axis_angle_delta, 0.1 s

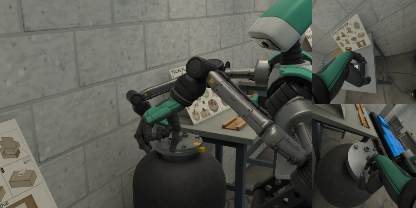R 535 -140 34, 1 0 -100, -78 -63 -1, 13, tips 17 27 107, 17 67 108, 6 44 74, -10 41 65, -21 39 59. L 339 399 231, 0 -1 -100, -99 -17 1, 44, tips 15 -17 125, 24 -76 125, 6 -77 125, -10 -40 66, -22 -39 60. Base. Camera 52 1200 567, 33 -91 -26, -94 -34 -3

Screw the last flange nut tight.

right position: 0.1 -0.1 0.0; rotation: 0.00 0.00 1.00 27.6; gripper: 1.3; thumb: 0.0 0.1 0.0; index: 0.0 0.0 0.0; middle: 0.0 0.0 0.0; ring: 0.0 0.0 0.0; little: 0.0 0.0 0.1
left position: 0.0 0.0 0.0; gripper: 4.4; thumb: 0.0 0.0 0.0; ring: 0.0 0.0 0.0; little: 0.0 0.0 -0.1
